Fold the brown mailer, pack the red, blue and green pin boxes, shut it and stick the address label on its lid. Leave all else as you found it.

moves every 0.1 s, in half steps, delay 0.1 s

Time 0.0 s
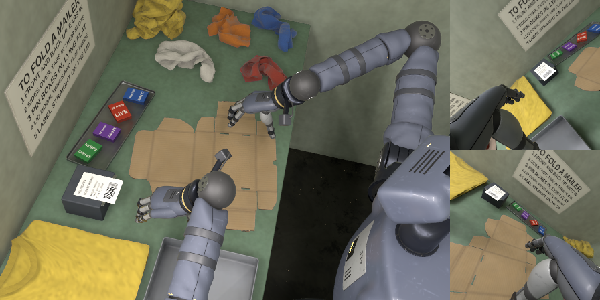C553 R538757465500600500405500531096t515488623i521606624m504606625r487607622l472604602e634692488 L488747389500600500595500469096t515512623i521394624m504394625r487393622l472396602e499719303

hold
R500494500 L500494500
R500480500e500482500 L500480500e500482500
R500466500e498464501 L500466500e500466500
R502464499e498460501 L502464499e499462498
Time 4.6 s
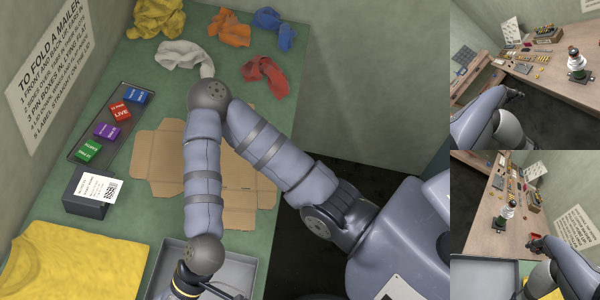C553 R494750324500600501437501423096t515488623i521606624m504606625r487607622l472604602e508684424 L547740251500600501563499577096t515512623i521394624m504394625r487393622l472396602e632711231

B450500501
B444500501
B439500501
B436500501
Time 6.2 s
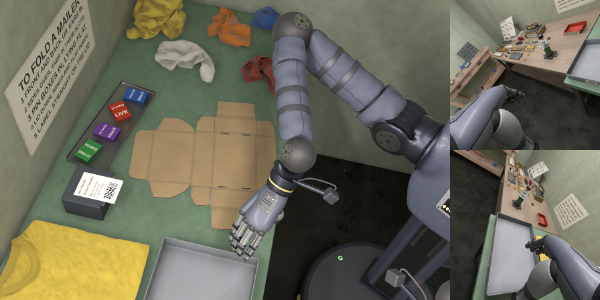C553 R539750380500600500436500423096t515488623i521606624m504606625r487607622l472604602e553685479 L592739307500600500564500577096t515512623i521394624m504394625r487393622l472396602e675711286

R502498506 B500500465
L500498503 B500500458
L498500501 B500500451
L498502501 B500500445
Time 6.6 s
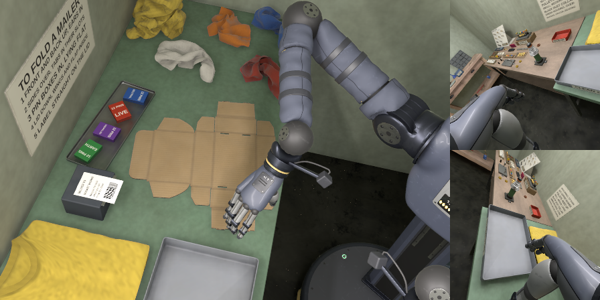C553 R537749395500600500429500430096t515488623i521606624m504606625r487607622l472604602e561685491 L581739316500600500571500570096t515512623i521394624m504394625r487393622l472396602e663711286

R500500503 L500500503 B500500440
B500500434
B500500429
B500500426
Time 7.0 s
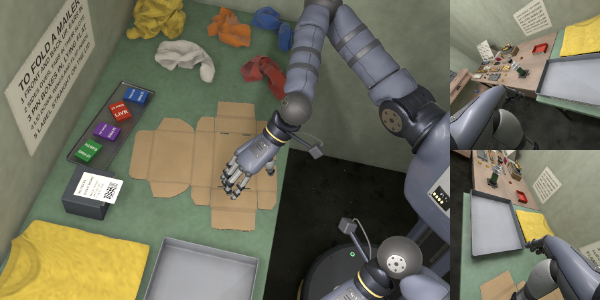C553 R536750420500600500417500444096t515488623i521606624m504606625r487607622l472604602e577685510 L565739334500600500583500556096t515512623i521394624m504394625r487393622l472396602e639711290

L500500500 B500500423
B500500420
B500500418
B500500418
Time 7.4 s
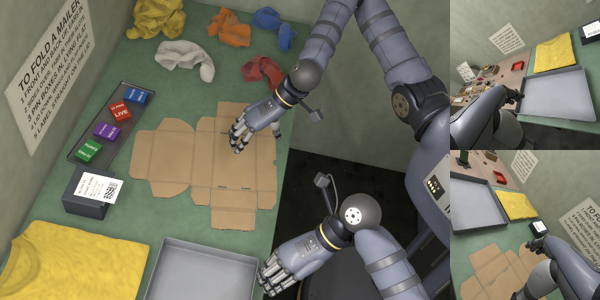C553 R541750451500600500406500465096t515488623i521606624m504606625r487607622l472604602e602685530 L550739361500600500594500535096t515512623i521394624m504394625r487393622l472396602e612711301

B500500418
B500500419
B500500420
B501500423
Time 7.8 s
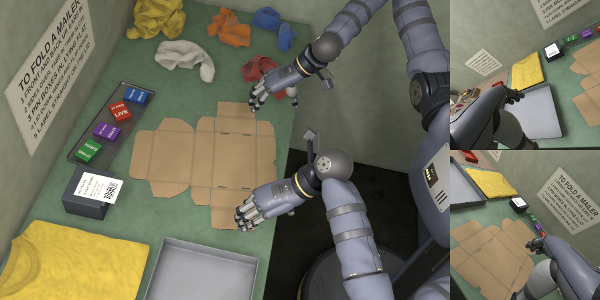C553 R555750483500600500401500489096t515488623i521606624m504606625r487607622l472604602e634685543 L541739393500600500599500511096t515512623i521394624m504394625r487393622l472396602e586711320

B501500426
B500500430
B500500435
B500500440
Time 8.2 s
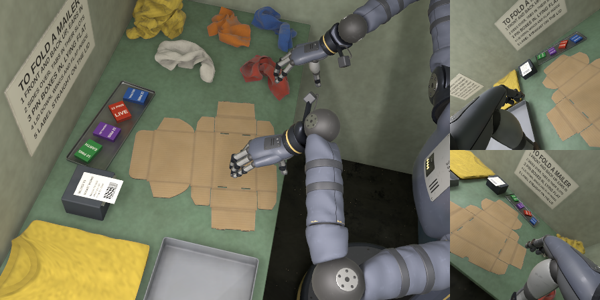C553 R576750510500600500401500515096t515488623i521606624m504606625r487607622l472604602e671685549 L540739427500600500599500485096t515512623i521394624m504394625r487393622l472396602e564711347

B500500446
B500500453
R499500498 B500500460
B500500467
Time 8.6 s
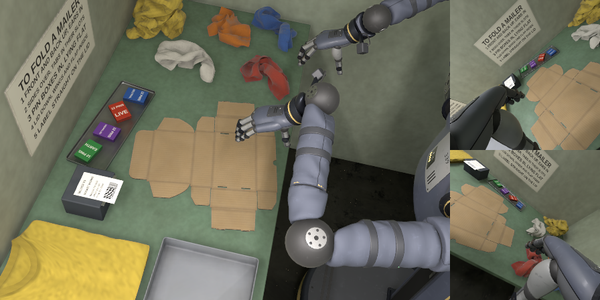C553 R592750524500600500405500530096t515488623i521606624m504606625r487607622l472604602e691685548 L544739448500600500595500470096t515512623i521394624m504394625r487393622l472396602e555711364

B500500475
R499498498 L499500496 B500500483
R498500497 B500500491
R498500497
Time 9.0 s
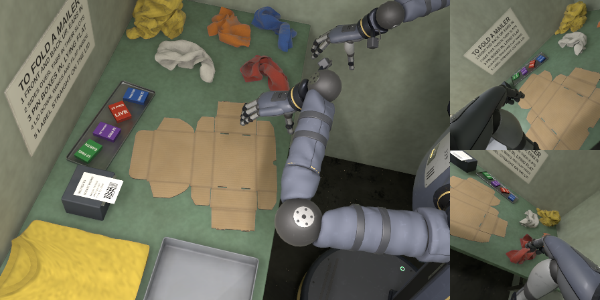C553 R600750529500600500407500537096t515488623i521606624m504606625r487607622l472604602e698685546 L546739456500600500593500463096t515512623i521394624m504394625r487393622l472396602e553711370

hold
hold
hold
hold
Lr500502500
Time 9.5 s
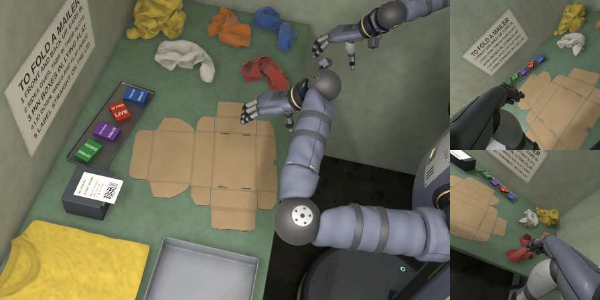C553 R600750529500600500407500537096t515488623i521606624m504606625r487607622l472604602e698685546 L546739456500600500593500463096t515512623i521394624m504394625r487393622l472396602e553711370

Li501500500m501500500r500520501l501508504
Li502500500m502500500r501551487l503537506
Li502500500r502562457l507561486
Lr502541448l506552460
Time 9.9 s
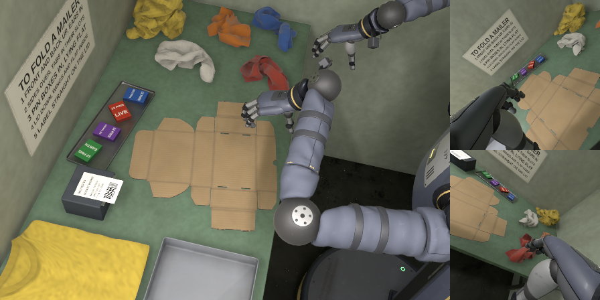C553 R600750529500600500407500537096t515488623i521606624m504606625r487607622l472604602e698685546 L546739456500600500593500463096t515512623i523395624m506394625r488447606l475436607e553711370

Lr502514463l504526456
Lr501501487
hold
Lr500500498l501500498
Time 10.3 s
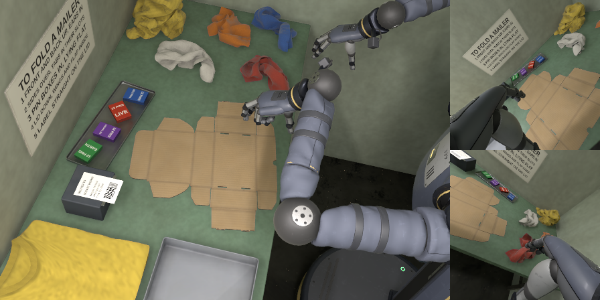C553 R600750529500600500407500537096t515488623i521606624m504606625r487607622l472604602e698685546 L546739456500600500593500463096t515512623i523394624m506394625r490460570l479462564e553711370

Rr500499500 Ll501500498
Ri501500500m501500500r500480501l501492504 Lr500500498
Ri502500500m502500500r501448487l503463506 Lr500500498
Ri502500500r502438457l507439486 Ll500500499
Rr502459447l506448460 Lr500499499
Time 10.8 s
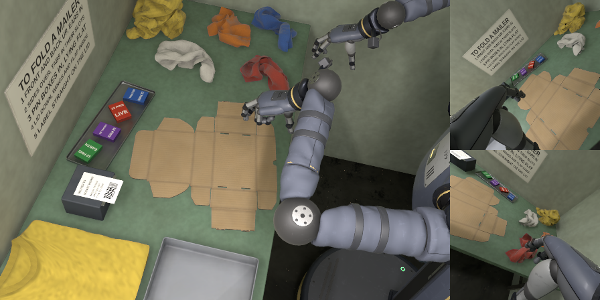C553 R600750529500600500407500537096t515488623i523605624m505606625r488566616l474578609e698685546 L546739456500600500593500463096t515512623i523394624m506394625r490460567l479462561e553711370

Rl504474456 Ll500499499
Rr501499488
Rr501500498
Rr500501497l501500498
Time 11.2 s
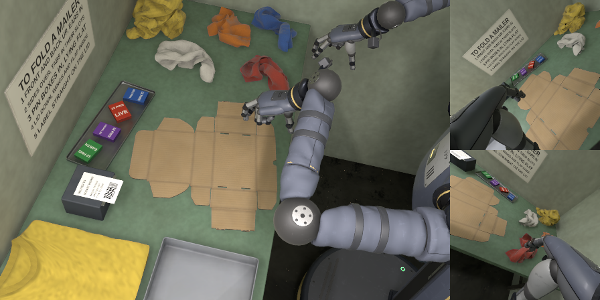C553 R600750529500600500407500537096t515488623i523606624m506606625r490540570l479538564e698685546 L546739456500600500593500463096t515512623i523394624m506394625r490460566l479461560e553711370

Rl501500498 L501502502502500499500
Rr500500498 L507504505503500495500
Rr500500499l500500498 L510510510507498489500e500502497
L517516515513496485500e499504496
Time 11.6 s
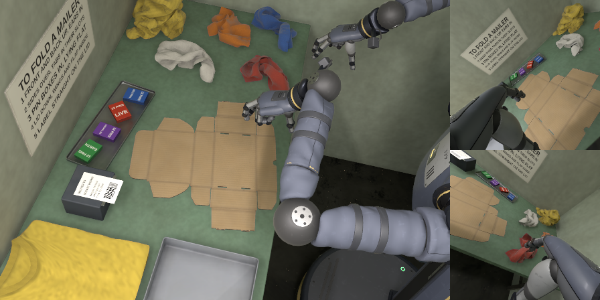C553 R600750529500600500407500537096t515488623i523606624m506606625r490540567l479538561e698685546 L548740458504600503593497464096t515512623i523394624m506394625r490460566l479461560e553712370

Rl500501499 L523518520517494479500e499506496
L531522527521494471500e499508493
Rl500501499 L536524530523490464500e499510493
L543522532526486459500e500514490
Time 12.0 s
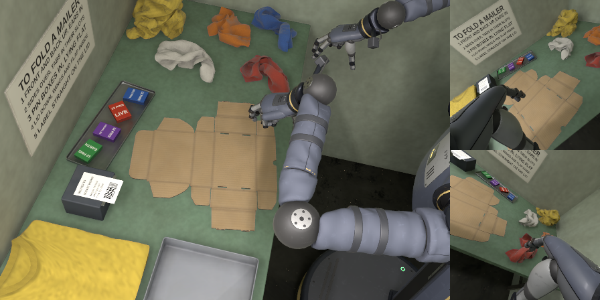C553 R600750529500600500407500537096t515488623i523606624m506606625r490540566l479539560e698685546 L554744463521597516593486467096t515512623i523394624m506394625r490460566l479461560e553713369

L548520536529482452500e500516490
L552514538530478444500e500516487
L555506538531474435500e501522489
L555496541532468427500e502522486
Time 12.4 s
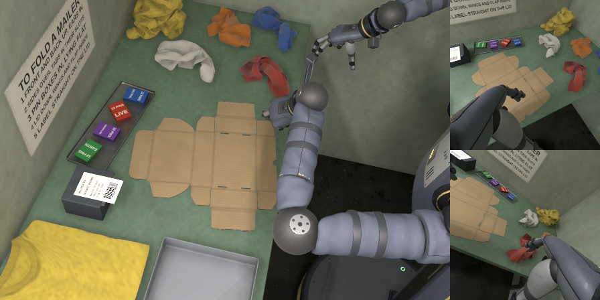C553 R600749529500600500407500537096t515488623i523606624m506606625r490540566l479539560e698684546 L567747473554572544584452475096t515512623i523394624m506394625r490460566l479461560e553717367

L551488542530464421500e502522486
L542474541528460412500e502518486
L531460539527456405500e502522480
L514444537527454398500e503524485
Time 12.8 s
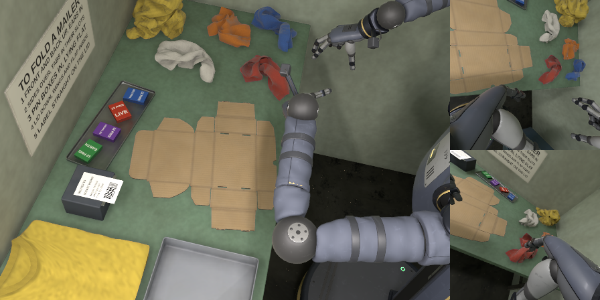C553 R600750529500600500407500537096t515488623i523606624m506606625r490540566l479539560e698685546 L577740484565517574545413481096t515512623i523394624m506394625r490460566l479461560e553722364

L497432535523452390500e503522485
L476424531522452386500e504524489
L454420523524454382500e505524486
L433420515525454376500e505522486
